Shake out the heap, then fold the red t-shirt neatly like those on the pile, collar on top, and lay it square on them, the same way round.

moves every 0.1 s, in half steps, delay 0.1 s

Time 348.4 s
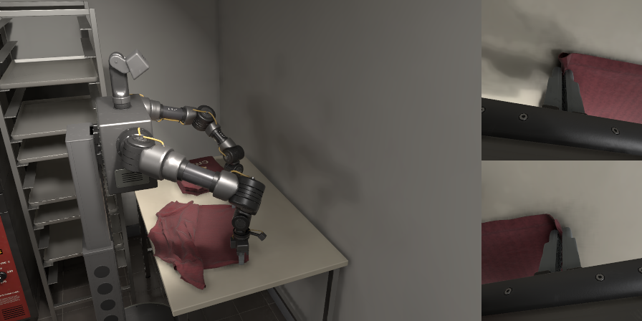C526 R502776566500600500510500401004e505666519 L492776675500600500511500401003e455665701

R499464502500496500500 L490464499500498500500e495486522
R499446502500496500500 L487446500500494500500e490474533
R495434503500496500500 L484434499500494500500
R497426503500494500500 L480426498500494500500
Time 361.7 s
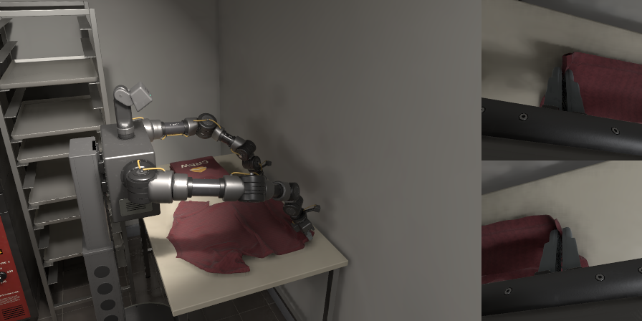C526 R578770601542589517537500407004e510679551 L537769701542589518538501407003e457676703

R506506508 L499506504
R511510512499496496500 L496510507498496499500
R514512517500494494500 L495512509498496499500
R514512517500496494500 L495514509498496499500
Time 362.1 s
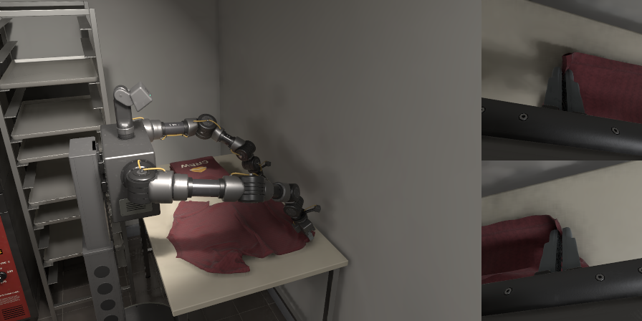C526 R580771603544588518539499408004e509681553 L537771702542589518540499408003e456677704

R514510517499496496500 L498512508498496499500
R511508512499496496500 L498508506498496499500
R506506506 L498504506
hold
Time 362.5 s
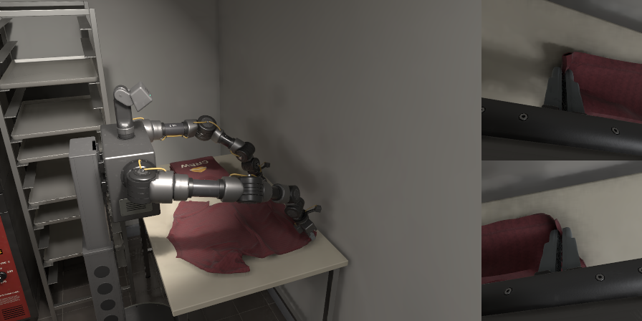C526 R583773606546587519542497409004e508684557 L536773704542589517542498409003e456679705

R502500501
R500500500
hold
hold
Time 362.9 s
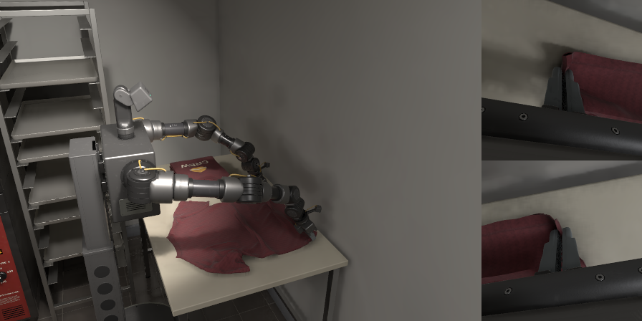C526 R583774606546587519542497409004e508685558 L536773704542589517542498409003e456679705

R500498500500500500514
R500498500500500500526
R500496500
R500492500
R500488500
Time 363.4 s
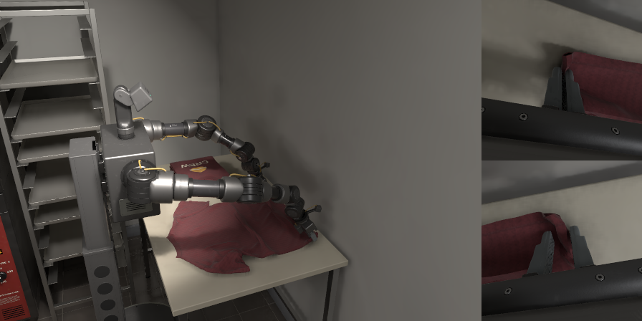C526 R583773607546587519542497409030e508685558 L536773704542589517542498409003e456679705

R498484499500500500504
R490470497501504502500
R479456494502508507506
R462442488503514509500
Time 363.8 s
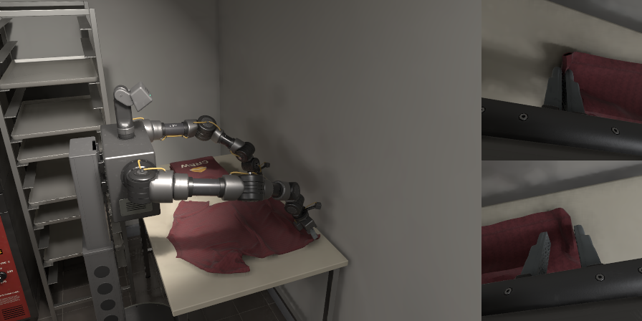C526 R582769606546587519541498409034e509681556 L536773704542589517542498409003e456679705

R446440486504518514500
R436456489507524517500
R428476495509528517500
R419488505509530517500
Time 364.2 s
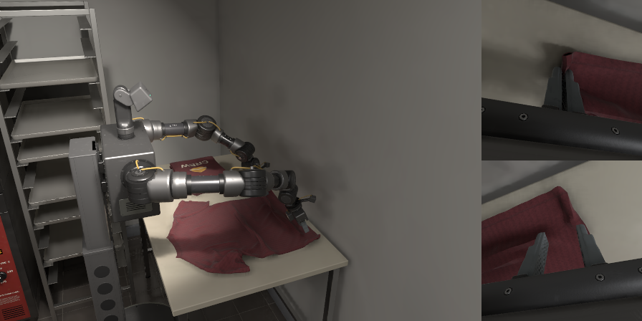C526 R570757604540590516526506404040e510671547 L536773704542589517542498409003e456679705

R412490513511530518500e500486485
R408492520511530518500
R402492527509530517500
R398494532509530517500
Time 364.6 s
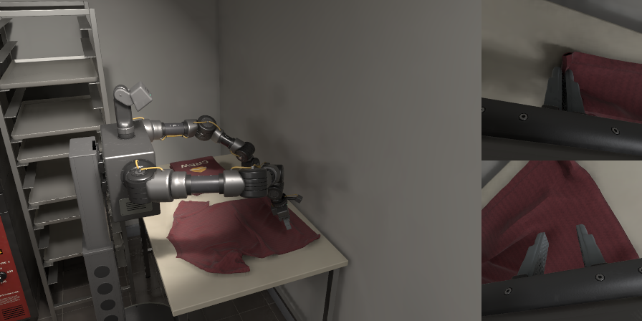C526 R551755607532593516502516401040e511668542 L536773704542589517542498409003e456679705

R400494534509528517500
R399496536509528517500
R398496540509528517500
R399498542509526517500
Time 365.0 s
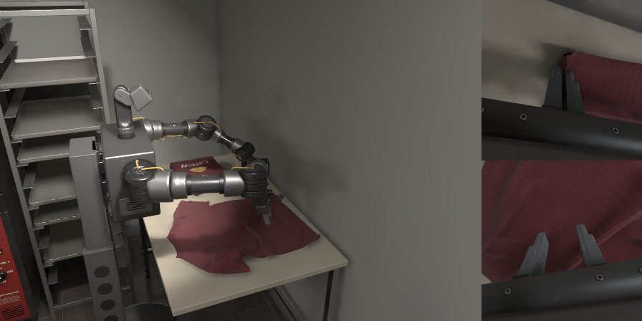C526 R530754615524596517479522405040e511669545 L536773704542589517542498409003e456679705

R401498543509526517500e497504539
R401498545509528517500e494492548
R403498544508528515500e491486550 L500500500e500502500
R402498545510528516500e491496551 Le497506503
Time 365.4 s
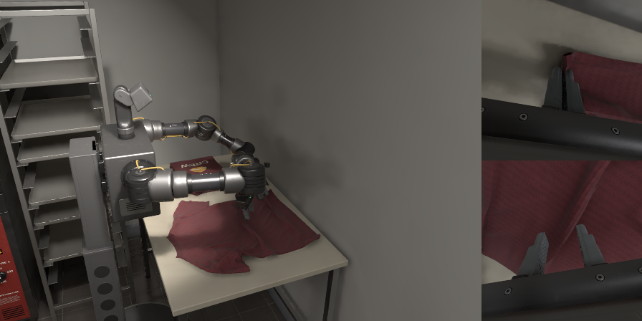C526 R511753623517597519461525412040e510670553 L536773704542589517542498409003e456679705

R402498545509528517500
R405500544511528518500
R407500545511528518500
R409502545511528518500
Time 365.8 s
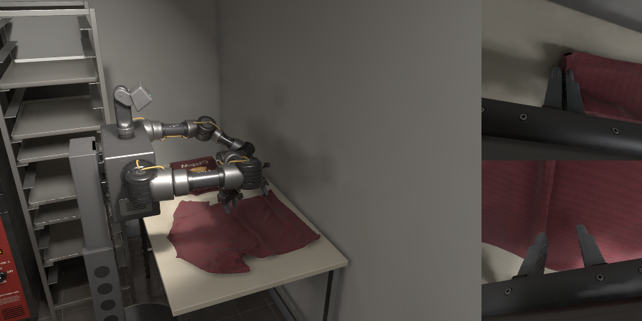C526 R488753634510596525438525426040e507671564 L536773704542589517542498409003e455680705

R408506547511530518500
R409508552511530518500
R411512552509528517500
R410514554511528518500
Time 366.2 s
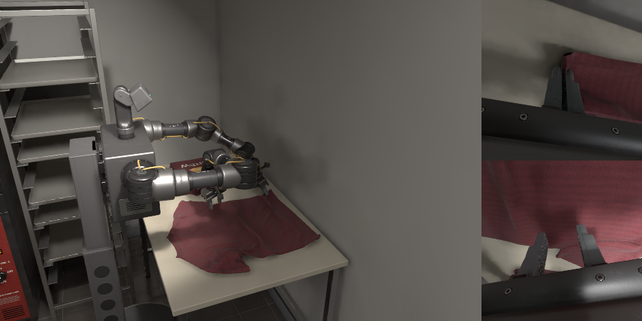C526 R468754645503595531420521443040e503677575 L536773704542589517542498409003e455680705

R410514556512530516500e465532560
R412516557512530516500e458532562
R414518557512528516500e455540557
R415520560511528518500e452544554
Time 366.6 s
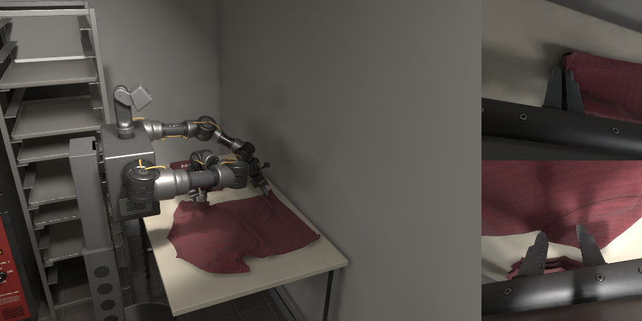C526 R452757656500593538409516461040e495684589 L536773704542589517542498409003e455680705

R417520560511528518500e446544553
R419524561512528516500e444552548
R424522558510526516500e442556541
R441516543507520511500
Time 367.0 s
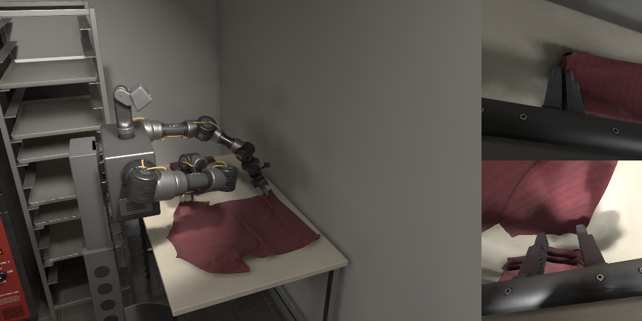C526 R434762669497589546402506483040e484694600 L536773704542589517542498409003e455680705

R462510528506512506500
R484504512
R497502503501502502500
hold
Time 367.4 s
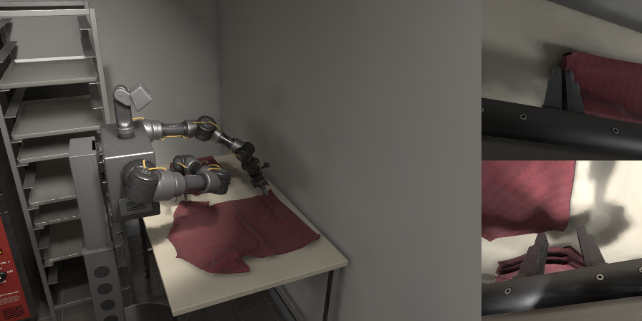C526 R425765676497587550400501493040e476700605 L536773704542589517542498409003e455680705

hold
hold
hold
R499498498
hold
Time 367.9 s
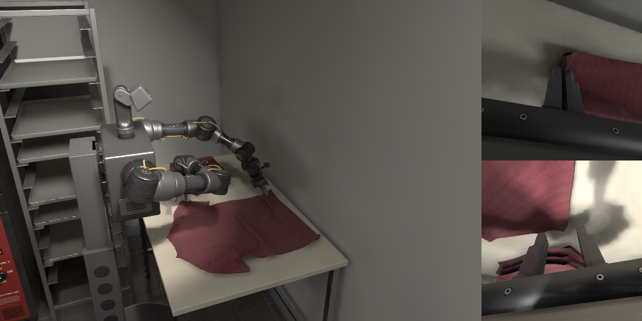C526 R425765676497587550400500493040e477700605 L536773704542589517542498409003e455680705

hold
hold
R499506504
R500516508
R498524512
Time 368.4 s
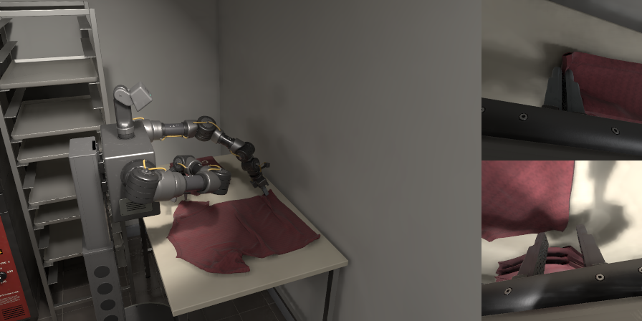C526 R425765676497587550400500493040e476701605 L536773704542589517542498409003e455680705

R499530516
R499532518
R499530516
R498522512
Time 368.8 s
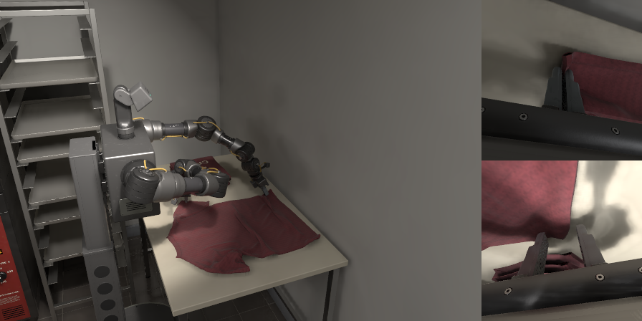C526 R425771680497587550400500493040e474704605 L536773704542589517542498409003e455680705

R498512506
R499504502
hold
hold
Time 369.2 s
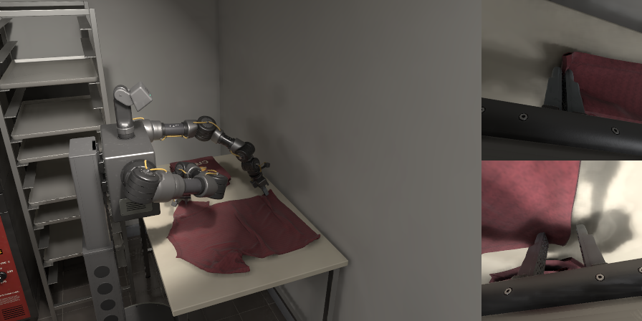C526 R424774682497587550400500493040e473706605 L536773704542589517542498409003e455680705

hold
R502500501500500500490
R504500501500500500480
R506500500
R506500500500500500477
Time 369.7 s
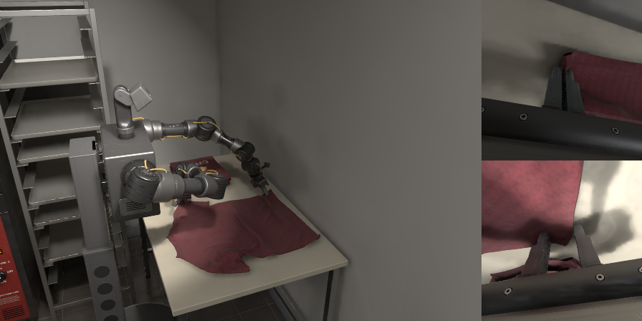C526 R425775682497587550400500493026e473706605 L536773704542589517542498409003e455680705

R504500499
R504500501500500500495
R504500501500500500495
R504500499
